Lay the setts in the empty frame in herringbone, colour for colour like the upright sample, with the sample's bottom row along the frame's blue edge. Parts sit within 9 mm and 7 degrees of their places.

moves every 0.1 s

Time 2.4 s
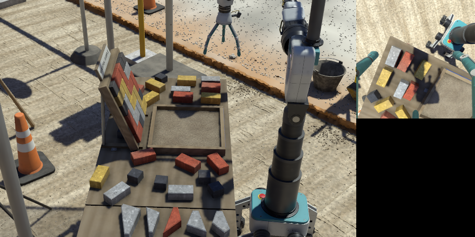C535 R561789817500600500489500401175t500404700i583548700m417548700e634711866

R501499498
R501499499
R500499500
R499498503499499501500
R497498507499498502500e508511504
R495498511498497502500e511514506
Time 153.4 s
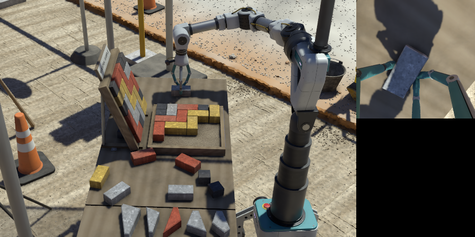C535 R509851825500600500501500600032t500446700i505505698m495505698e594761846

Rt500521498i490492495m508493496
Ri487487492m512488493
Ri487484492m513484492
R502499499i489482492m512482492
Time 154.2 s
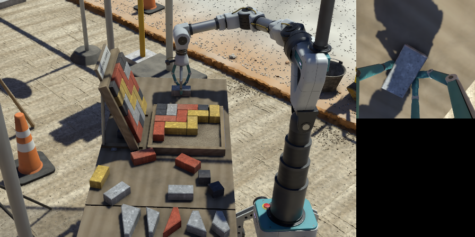C535 R509851825500600500501500600031t500445700i505502698m496502698e595761847

R501487498
R501475498
R501456496
R504444491
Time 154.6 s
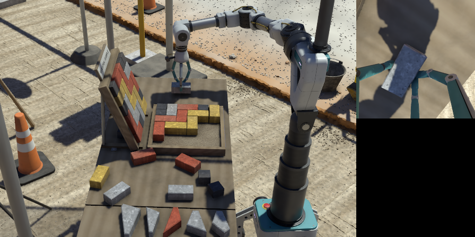C535 R509846825500600500501500600031t500443700i505501698m496501698e595760847

R511445476502501500500e502484503
R518455458503501500500e499487501
R524472443504500500500e496492499
R527484435504500500500
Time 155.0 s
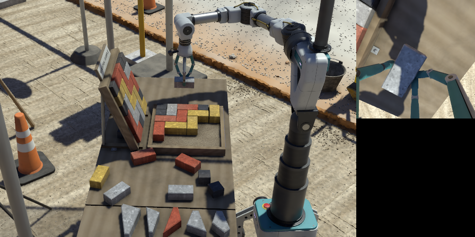C535 R514830812499600504502496600031t500443700i505501698m496501698e596755848

R529491433505500499500
R530494432505501499500
R529495432505501499500
R529495431504501500500
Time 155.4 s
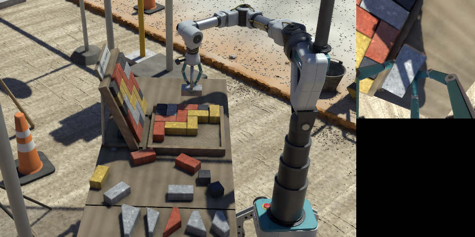C535 R524829791500599510502490599031t500443700i505500698m496500698e590756845

R529495432504500500500
R529495432504500500500
R530496432505500499500
R530496432505500499500e459508466
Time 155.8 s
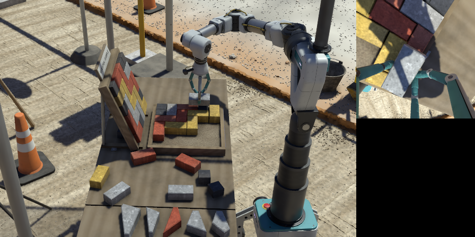C535 R533828770500599516502484599031t500443700i505500698m496500698e578759836

R530496432504500499500e456500459
R529496433504500500500e456489458
R526496440503501500500e460485457
R522496450503501500500e467482463
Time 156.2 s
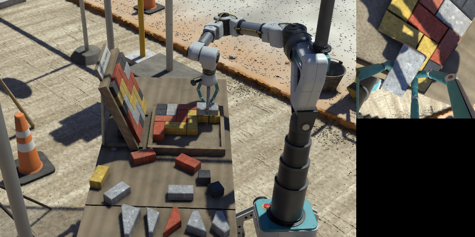C535 R541828749500598521503479598031t500443700i505500698m496500698e563758822

R515496468e480487475
Re492492490
hold
hold
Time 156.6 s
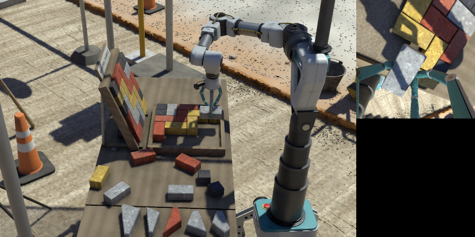C535 R544828743501597522503478597031t500443700i505500697m496500698e557755815

hold
hold
R500501498
R499506497500500499500
R499514497
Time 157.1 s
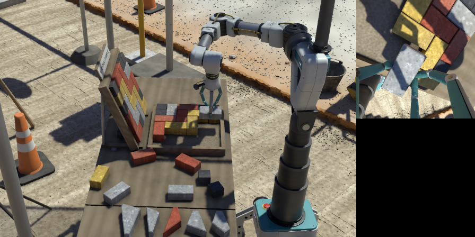C535 R544828744501598522503478597031t500443700i505500697m496500698e557755815

R499519498
R499521499
R499521499
R499520499
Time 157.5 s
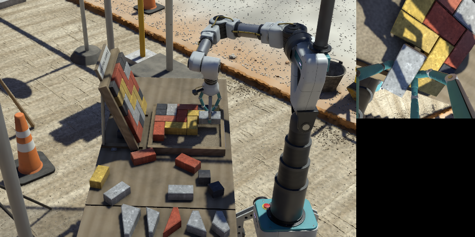C535 R543836743502597522503478597031t500443700i505500697m496500698e557759814

R500519498
R500516498
R501512498
R501508499
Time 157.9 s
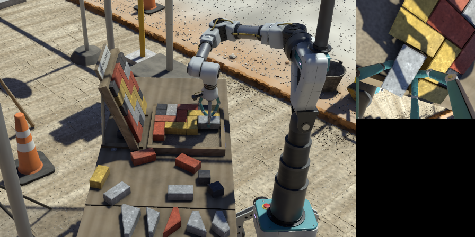C535 R543842743502597522503478597031t500443700i505500697m496500698e557762813

R502505499
R501502499
hold
R501498499
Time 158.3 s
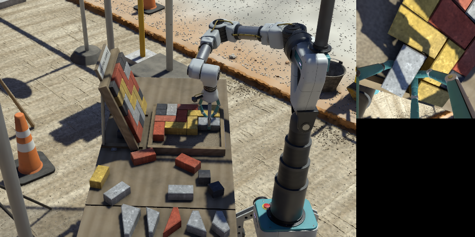C535 R543844743502597522503478597031t500443700i505500697m496500698e557763813

hold
hold
Rt500488500i509505500m491505500
Rt500483499i507504498m493504498
Rt500481498i507504498m493504498
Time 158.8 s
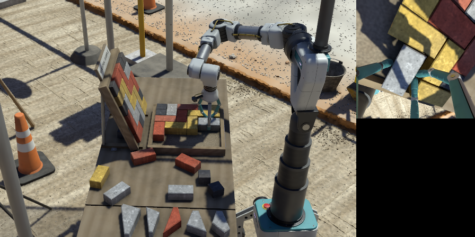C535 R543844743502597522503478597046t500433700i510503697m490503697e557762814

Rt500496499i509505499m491505499
R501501499t500507501i504502501m496502501
Rt500510501i500501503m500501503
Ri497500503m503500503
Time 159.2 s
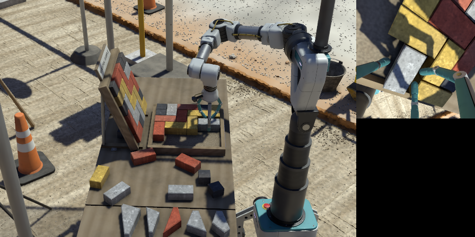C535 R543844743502598522503478598054t500433700i516506697m485507697e558763814

R501499499
Ri499501501m501501501
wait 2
R501494500
R501490501
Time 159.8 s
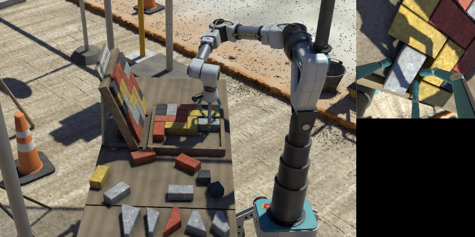C535 R543844743502598522503478598051t500435700i514508699m487508699e558763814

R501489509
R502492517
R502495518
R502494514t500502500
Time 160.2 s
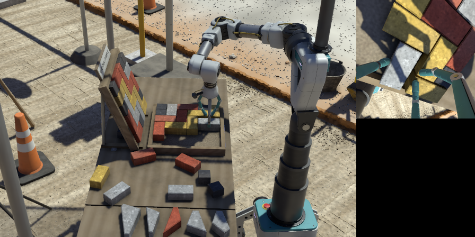C535 R543841747501598522503478598053t500431699i514507699m487508699e560761818

R503485509501503501500t500507500
R504475508501508502500t500509500
R508475514500519505500t500511500
R512482522499530507500t500505501
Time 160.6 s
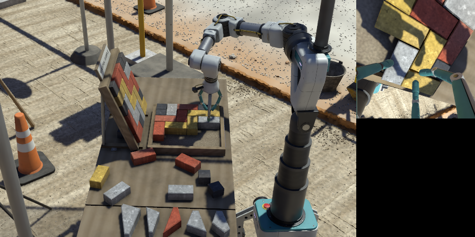C535 R544835751501598522511478597047t500441699i514508699m487508699e562758821

R516492528498538508500t500496500e529495533
R517498531498542508500t500493500e533495535
R518500531498543509500e536497534
R518501531498544508500e538497533
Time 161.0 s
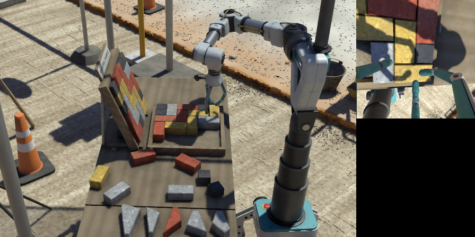C535 R548834759501598519548482586050t500437699i514508699m487508699e572757831

R519501531499544508500t500499500e540499533
R518501531498544508500
R518501530499544508500
R518502530498544507500
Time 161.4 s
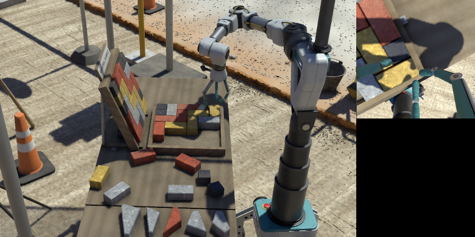C535 R554835771501599516588491548051t500436700i514508699m487508699e584756841

R518501530498544507500
R519500530498544506500
R519499531498544506500
R519498530498544506500
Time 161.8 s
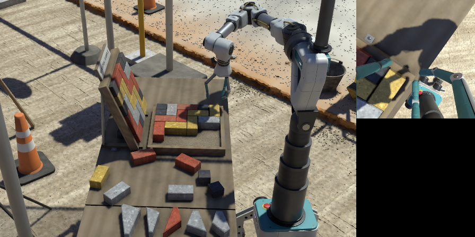C535 R560835781501599513600499500051t500435700i514508699m487508699e599754849

R519498530498544506500
R519497530498544505500
R520497530498544505500
R519497530498544505500
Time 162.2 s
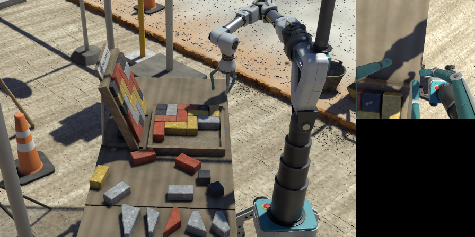C535 R566835791501599510588504452051t500435700i514508699m487508699e615750855

R520498529498544504500
R520498530498544504500
R520498530498544503500e554485504
R520498530498544503500
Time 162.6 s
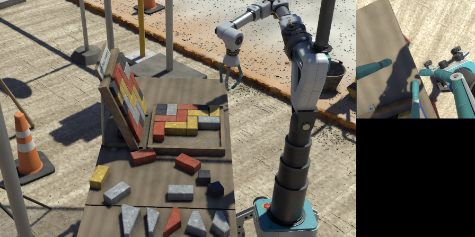C535 R572834801500600508554506416051t500435700i514508699m487508699e632745857

R520498529498544503500
R520498529498544503500
R521498529498544503500
R521498529498544502500e549489492
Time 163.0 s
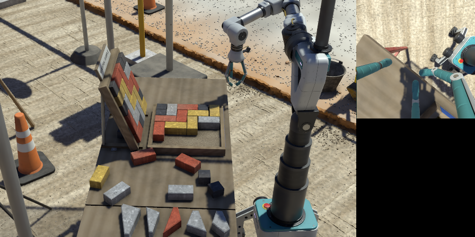C535 R578834810500600505507505400051t500435700i514508699m487508699e648740857

R521498529498544502500
R521498528498544502500
R521498528498544501500
R521498527498542501500e539492487
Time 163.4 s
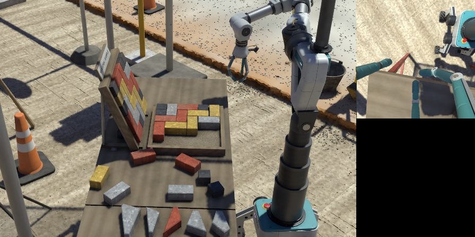C535 R585834820500600502458502409051t500435700i514508699m487508699e663737853

R519498524498538501500e535494488
R516498520498531501500e529497489
R510498512499520500500
hold
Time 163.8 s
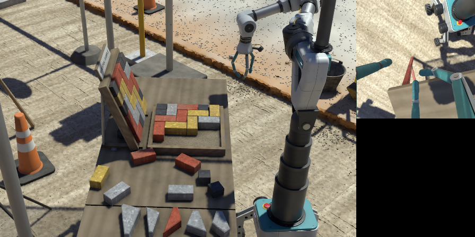C535 R590834827500600500427500431051t500435700i514508699m487508699e672735850

hold
R500499499500501500500
hold
hold
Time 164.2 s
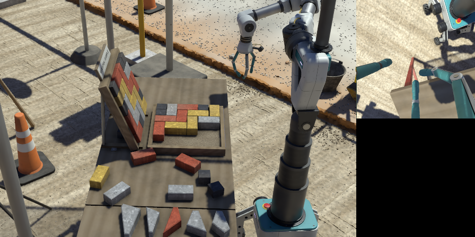C535 R591834828500600500425500434051t500435700i514508699m487508699e673735850

B501498503
B502493511
B504485523
B507476536
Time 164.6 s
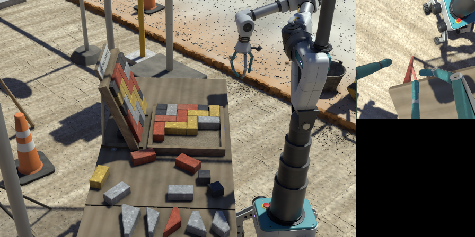C535 R586833827500600500427500431051t500435700i514508699m487508699e668735853

B509468547
B512461557
B514456566
B516452574
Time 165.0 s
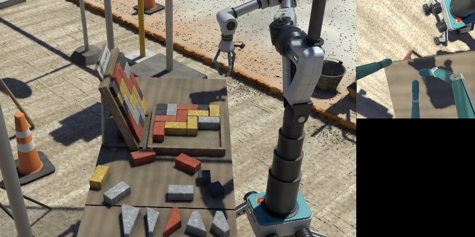C535 R563834832500600500439500421051t500435700i514508699m487508699e640735869

B517450579
B518448582
B518448582
B518448581
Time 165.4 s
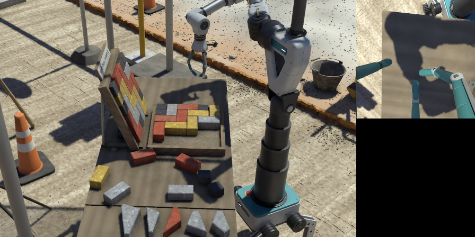C535 R533834832500600500456500410051t500435700i514508699m487508699e595735884

B518450578
B516453573
B514458566
B512463558
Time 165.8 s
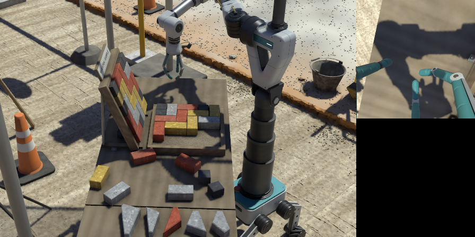C535 R497834822500600500478500402051t500435700i514508699m487508699e551735888

B510469548
B507477536
B504485523
B502493510
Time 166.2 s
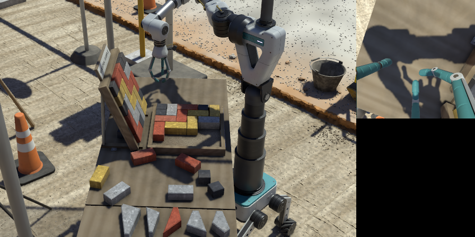C535 R482834815500600500489500401051t500435700i514508699m487508699e528735887

hold
hold
hold
hold
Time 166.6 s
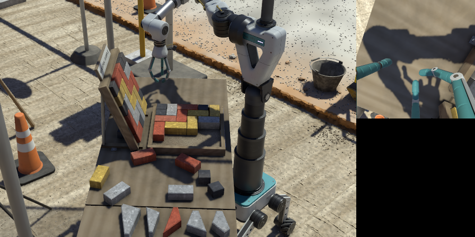C535 R482833814500600500490500401051t500435700i514508699m487508699e527735886

hold
hold
hold
hold
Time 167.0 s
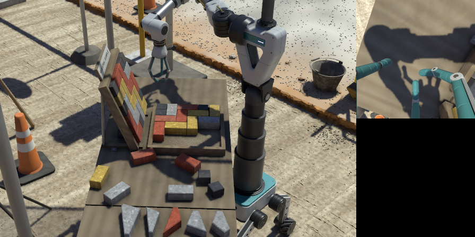C535 R482834815500600500490500401051t500435700i514508699m487508699e527735887

hold
R486497497500501501500
R469495494500502502500
R451493491500503503500
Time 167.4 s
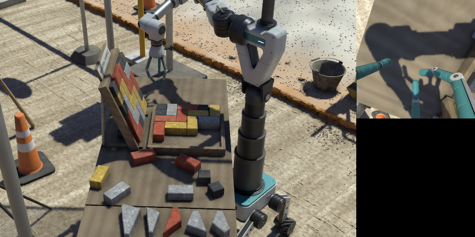C535 R476833814499600500488499401051t500435700i514508699m487508699e525735886

R442492489501504503500
R438491488501505503500e461512482
R437491487501506504500e460513479
R437490486500506504500e462512478
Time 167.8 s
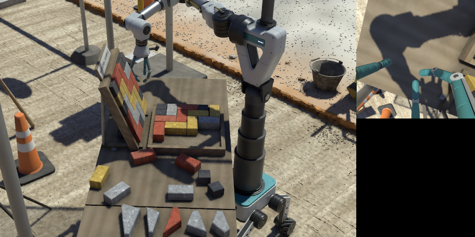C535 R456831810496600501483500401051t500435700i514508699m487508699e513739880

R437490485500506504500e463510477
R438490483500506504500e463510475
R439491482499507504500e463512473
R441492480499507504500
